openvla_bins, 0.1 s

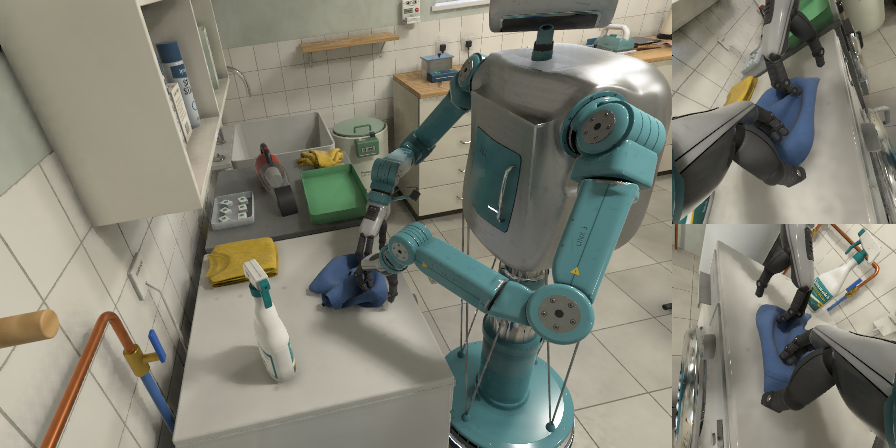R 105 81 1104, 10 84 53, -58 48 -66, 59, tips 15 11 124, 21 84 125, 4 85 126. L 105 162 978, 10 84 53, 70 32 -64, 56, tips 15 -13 124, 21 -84 126, 4 -84 125. Base. Camera 1555, -10 -84 -53

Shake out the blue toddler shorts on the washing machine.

128 128 128 128 128 128 160 128 128 128 128 128 128 128 128 128 128 128 128 128 128 128 159 128 128 128 128 128 128 128 128 128 128 128 128
